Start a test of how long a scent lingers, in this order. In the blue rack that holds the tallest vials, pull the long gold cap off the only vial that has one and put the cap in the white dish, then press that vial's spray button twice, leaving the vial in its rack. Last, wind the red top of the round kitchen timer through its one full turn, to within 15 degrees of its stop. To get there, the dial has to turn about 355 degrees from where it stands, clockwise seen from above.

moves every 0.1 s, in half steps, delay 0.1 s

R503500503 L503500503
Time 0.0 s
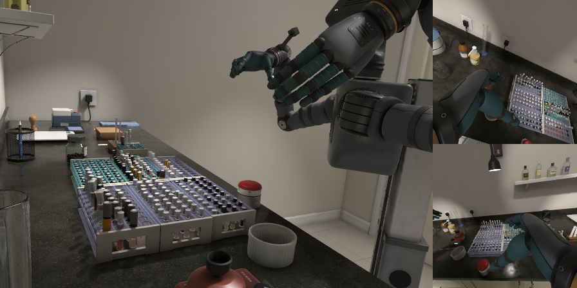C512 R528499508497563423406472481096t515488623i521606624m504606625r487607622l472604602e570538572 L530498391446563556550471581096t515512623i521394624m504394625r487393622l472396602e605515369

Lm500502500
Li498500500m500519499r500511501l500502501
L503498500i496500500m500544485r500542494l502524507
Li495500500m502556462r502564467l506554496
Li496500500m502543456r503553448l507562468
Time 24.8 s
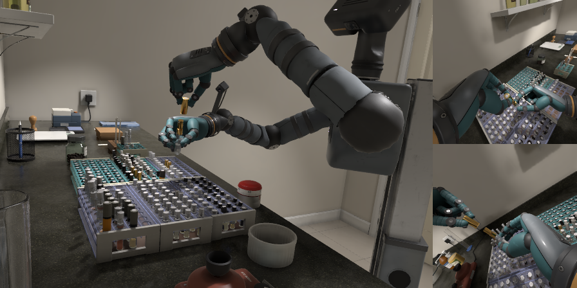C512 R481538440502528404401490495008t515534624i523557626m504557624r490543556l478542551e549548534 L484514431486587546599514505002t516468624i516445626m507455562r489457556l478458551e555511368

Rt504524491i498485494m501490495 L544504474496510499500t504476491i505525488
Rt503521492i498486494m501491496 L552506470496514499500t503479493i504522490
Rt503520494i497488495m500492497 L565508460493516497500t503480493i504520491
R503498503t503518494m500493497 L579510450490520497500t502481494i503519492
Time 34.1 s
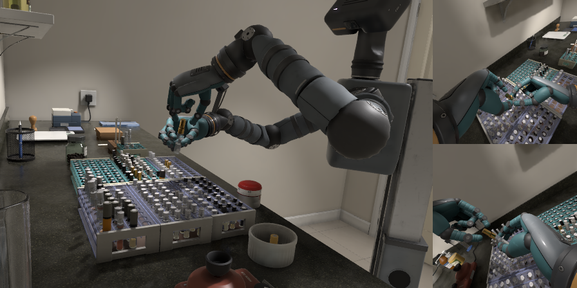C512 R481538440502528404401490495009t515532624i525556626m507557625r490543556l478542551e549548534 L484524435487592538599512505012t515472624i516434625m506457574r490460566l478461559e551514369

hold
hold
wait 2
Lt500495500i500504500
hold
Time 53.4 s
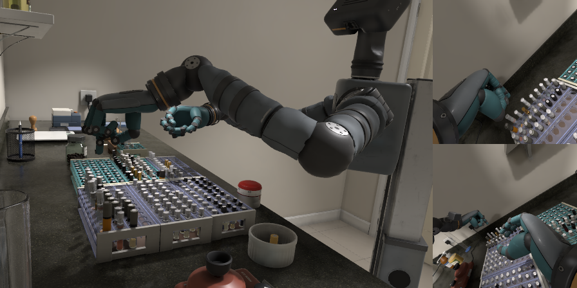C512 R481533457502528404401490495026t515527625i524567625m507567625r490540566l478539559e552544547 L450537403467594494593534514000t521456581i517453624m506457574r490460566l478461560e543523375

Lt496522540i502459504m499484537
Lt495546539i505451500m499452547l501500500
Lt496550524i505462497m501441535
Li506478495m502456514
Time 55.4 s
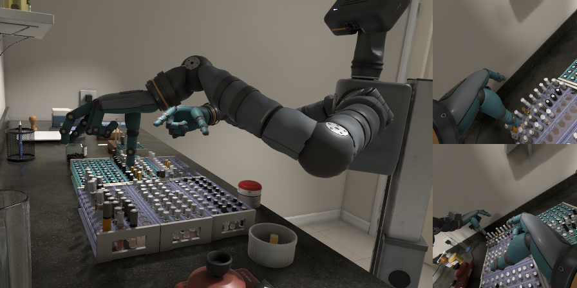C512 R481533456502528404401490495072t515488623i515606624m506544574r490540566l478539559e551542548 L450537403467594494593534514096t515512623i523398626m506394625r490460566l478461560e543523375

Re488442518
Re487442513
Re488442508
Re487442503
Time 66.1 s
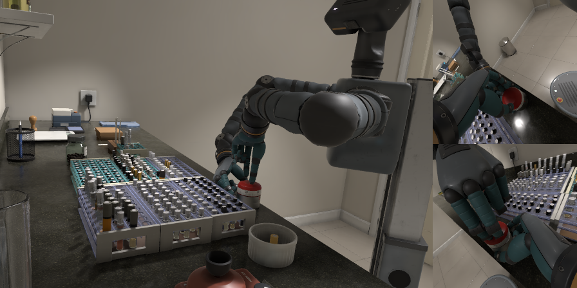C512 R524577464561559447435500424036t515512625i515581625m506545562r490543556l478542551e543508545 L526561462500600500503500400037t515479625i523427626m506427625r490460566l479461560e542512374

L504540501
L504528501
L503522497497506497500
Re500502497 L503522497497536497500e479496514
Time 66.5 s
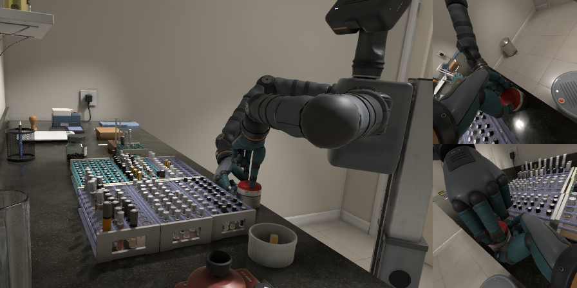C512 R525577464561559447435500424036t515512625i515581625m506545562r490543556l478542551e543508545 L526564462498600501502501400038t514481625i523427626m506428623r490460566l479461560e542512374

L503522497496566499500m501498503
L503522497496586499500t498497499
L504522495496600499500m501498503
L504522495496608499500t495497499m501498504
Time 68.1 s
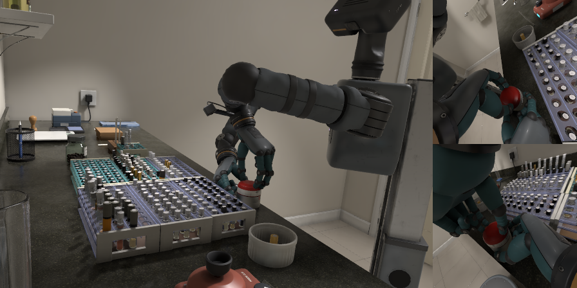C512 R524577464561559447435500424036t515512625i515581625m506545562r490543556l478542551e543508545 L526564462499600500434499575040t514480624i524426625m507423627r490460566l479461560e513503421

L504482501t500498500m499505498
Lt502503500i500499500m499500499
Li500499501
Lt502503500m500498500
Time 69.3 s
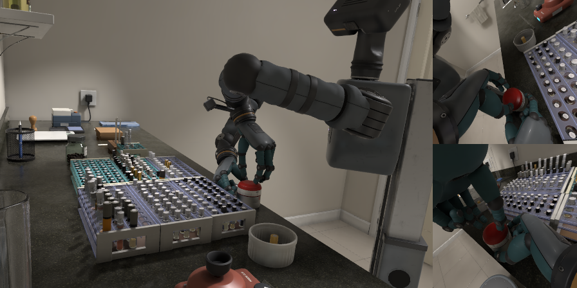C512 R525577464561559447435500424036t515512625i515581625m506545562r490543556l478542551e543508545 L527561462500600500432500573037t515479624i524427626m506427625r490460566l479461560e514499421

L503500500502410501500
L503498500500410500500
L502500501500410500500e522504438
Rt500523496 L502500501502410501500
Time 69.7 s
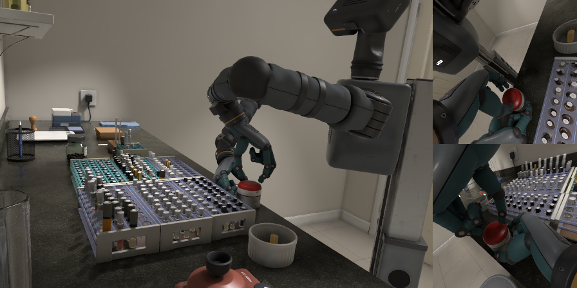C512 R524577464561559447435500424036t515512625i515581625m506545562r490543556l478542551e543508545 L526561461500600500401500513037t515479624i524427626m506427625r490460566l479461560e516500409

L504500501502410501500
L504500501500408500500e541506430
L503498500500410500500
L502498501500410500500
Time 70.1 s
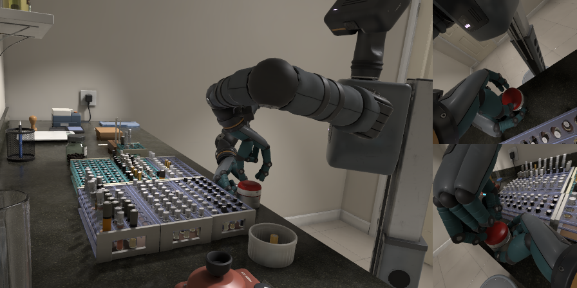C512 R524577464561559447435500424036t515512624i515581625m506545562r490543556l478542551e543508545 L526561461499600500411499454037t515479624i524427626m506427625r490460566l479461560e524501393

L503500503500410500500e555508439
L503504503500416500500
L503520503500448500500
L504536501
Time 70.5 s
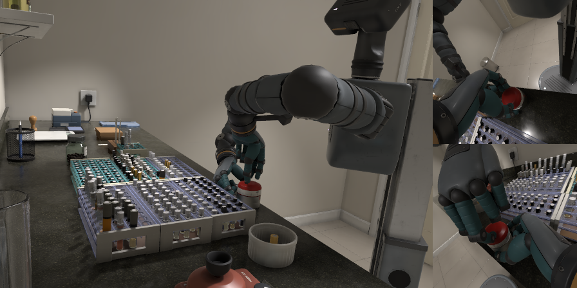C512 R525577464561559447435500424036t515512624i515581625m506545562r490543556l478542551e543508545 L526562461499600500464499407037t515479624i524427626m506427625r490460566l479461560e536503380

L504528501500498500500
L503522497497508500500
L501522496496540499500m500497503
L501522496496574499500m500496504e448494548
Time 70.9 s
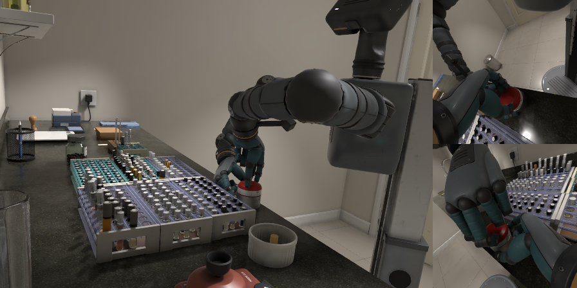C512 R525577464561559447435500424036t514512624i515581625m506545562r490543556l478542551e543508545 L526564462499600501462501407038t516481624i524427626m506429622r490460566l479461560e536505379

L503520497496592499500i499500499e439492563
L503520497496596499500t498498500m501497504e437494575
L503520497496594499500t497497500m501498504e442498579
L501520496496594502500e449502579
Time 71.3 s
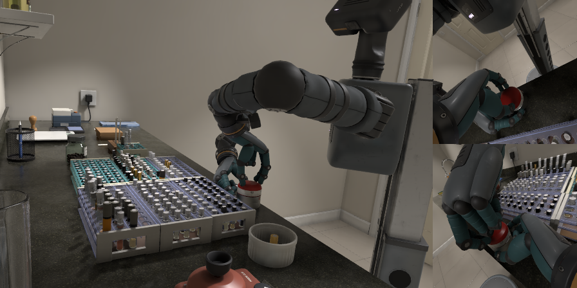C512 R525577464561559447435500424036t515512624i515581625m506545562r490543556l478542551e543508545 L526564462500600501414500450039t518481624i523426625m506427623r490460566l479461560e526502391

L501520496496596502500t495497500m501498505e456502580
L501522496496596502500t495497500e462502582
L500522497496596502500t495496500m501498505e469500580
L500522497497596503500t495496500i501500501e475504575
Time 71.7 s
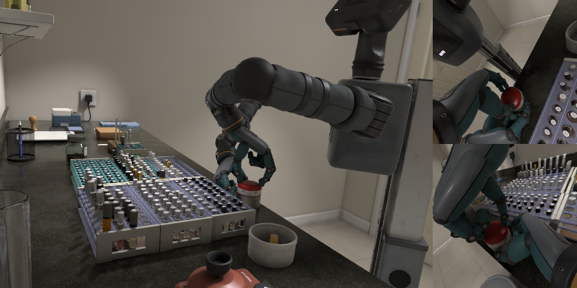C512 R525577464561559447434500424036t515512624i515582625m506545562r490543556l478542551e543508545 L527564462500600501401500517039t517481625i523427625m506427624r490460566l479461560e517501407

L498522499499594502500t495495500e481506565
L498522499499588502500t495495499m501496505e486504558
L500522500497556503500
L504516501m501502501
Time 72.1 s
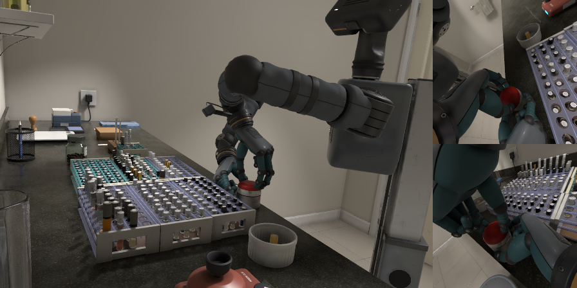C512 R525577464561559447435500424036t515512624i515581625m506545562r490543556l478542551e543508545 L526564461499600500431499572042t516480625i524425626m506421629r490460566l479461560e514500420

L506496502500508497500t495495499i500503499m501504500
L506478502m500505499
L506478502i499503499m500506498
Lt502501500i499500500m499502498
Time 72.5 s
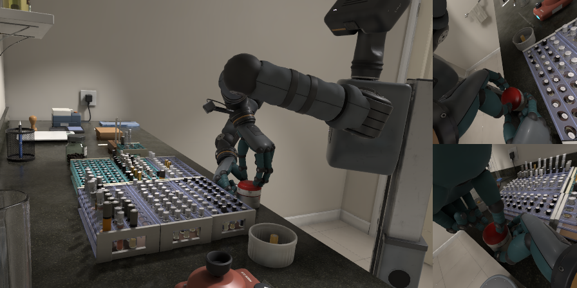C512 R524577464561559447435500424036t515512624i515581625m506545562r490543556l478542551e543508545 L526562462500600500435499576035t511476624i524427625m507425629r490460566l479461560e514499421

L504496501t503503501m499501498
Lt504504501i500499501m499500498
hold
Lt501501500
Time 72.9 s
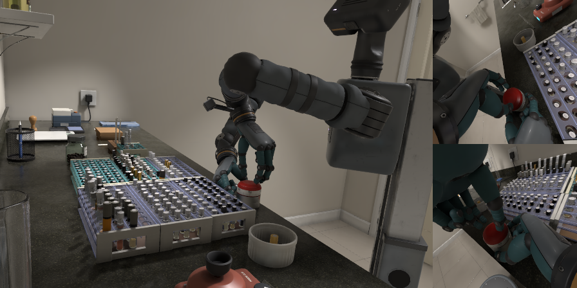C512 R524577464561559447435500424036t515512624i515581625m506545562r490543556l478542551e543508545 L526561462500600500435500576037t514479624i523427625m506426626r490460566l479461560e514498421

Rt500511499i501488499 L503494500t500505500i500496500m500495500
Rt501500500i500499500 L503486500t500510500i500490500m500490500
R500496503t500499500i500501500 L503476500t500510500i500490500m500490500
R495492506t500499500i500502500 L504466501
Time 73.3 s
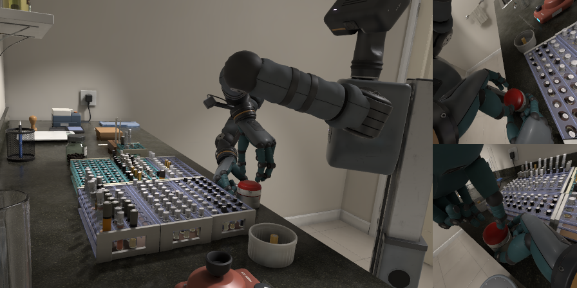C512 R524577464561559447435500424038t515511624i515582625m506545562r490543556l478542551e543508545 L526559461500600500435500576050t515485625i523420626m506420626r490460566l479461560e514497421

R487484513t500499500i500502500 L503452503e507474501
R482476519t500498500i500503500 L502436501e513460500
R474464526t500492500i500508500m500499504r500500503l500498503 L503444500t500501500e514462501
R468450530t500490500i500509500m500499506r500499504 L504474501
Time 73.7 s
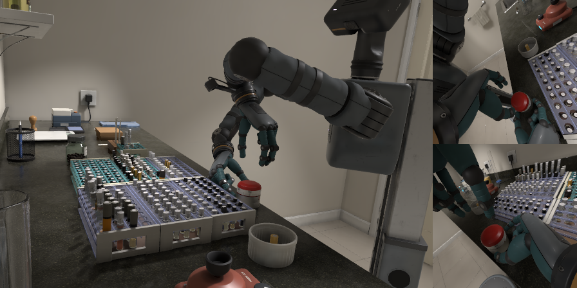C512 R521573467561559447435500424041t515509624i515585625m506545562r490543556l478542551e543505545 L526547461500600500435500576059t515490624i523416626m506416626r490460566l479461560e516491420

R465434534t500492500m500501507r500498507l501498506
R462422534m500500506l500500504
R471434526t500499500m500500506r500500504l500500503
R490468512r500500502l500500502 L503500500
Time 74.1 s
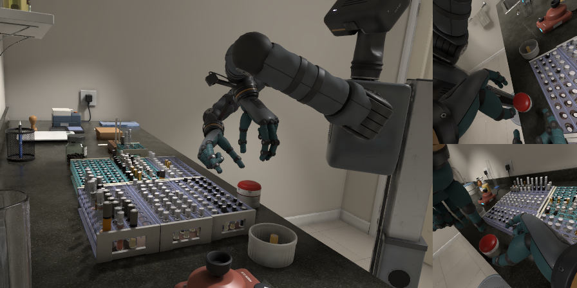C512 R512558474561559447435500424054t515500624i515593625m506544571r490541563l478540556e546497546 L527545462500600500435500576060t515491624i523416626m506416626r490460566l479461560e517489420

Rr500500502
R503500500l500500502
R503500500r500500502l500500501
Rr500499501
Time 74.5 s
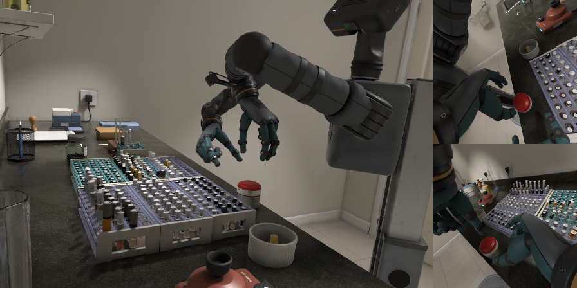C512 R511556475561559447435500424054t515500624i515593625m506544574r490541565l478540558e546495546 L527546462500600500435500576060t515491624i523416626m506416626r490460566l479461560e517489420

Rl501499501
hold
hold
hold
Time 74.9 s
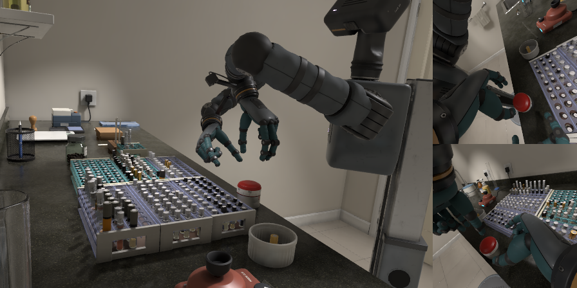C512 R511556475561559447435500424054t515500624i515593625m506544574r490540566l479539559e546495546 L527546462500600500435500576060t515491624i523416626m506416626r490460566l479461560e517489420

done
